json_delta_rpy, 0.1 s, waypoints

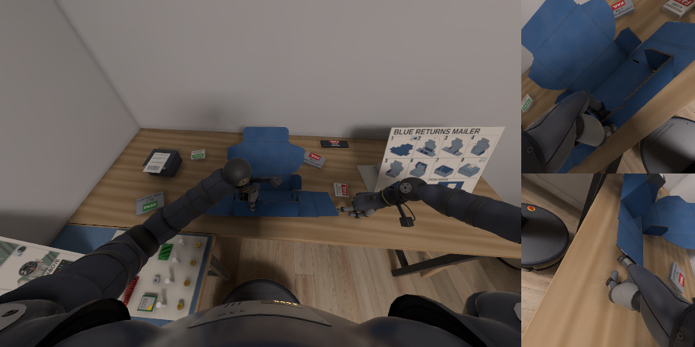R 410 -399 9, -7 -20 -98, 33 92 -21, 0, tips 30 83 88, 27 143 97, 5 40 64, -10 38 59, -21 38 54. L 415 23 95, -40 1 -91, -90 20 40, 0, tips 17 -39 123, 20 -51 124, 5 -50 123, -12 -47 120, -27 -50 109. Base. Head -1 52. Camera 125 -1 664, 61 -1 -79, -1 -100 0

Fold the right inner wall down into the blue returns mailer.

{"right": {"position": {"x": 0.3, "y": 14.9, "z": 4.8}, "rotation": {"roll": -0.4, "pitch": 0.1, "yaw": -0.6}, "thumb": {"thumb_x": 0.5, "thumb_y": 0.0, "thumb_z": -0.6}, "index": {"index_x": 0.7, "index_y": 0.0, "index_z": 0.2}, "middle": {"middle_x": 0.0, "middle_y": 0.0, "middle_z": -0.1}, "ring": {"ring_x": -0.2, "ring_y": -0.1, "ring_z": 0.1}, "little": {"little_x": 1.0, "little_y": -0.2, "little_z": 0.5}}, "left": {"position": {"x": -3.2, "y": 1.0, "z": -7.4}, "rotation": {"roll": 0.5, "pitch": -2.5, "yaw": 0.0}, "thumb": {"thumb_x": 3.8, "thumb_y": -31.5, "thumb_z": -17.2}, "index": {"index_x": -1.5, "index_y": 20.3, "index_z": -10.0}, "middle": {"middle_x": -0.3, "middle_y": 6.6, "middle_z": -3.8}, "ring": {"ring_x": 0.6, "ring_y": 2.6, "ring_z": -1.4}, "little": {"little_x": 0.1, "little_y": 0.0, "little_z": 0.0}}, "base": {"forward": 0.0, "left": 0.0, "turn_left": -0.1}, "head": {"pan": 0.7, "tilt": -0.3}}
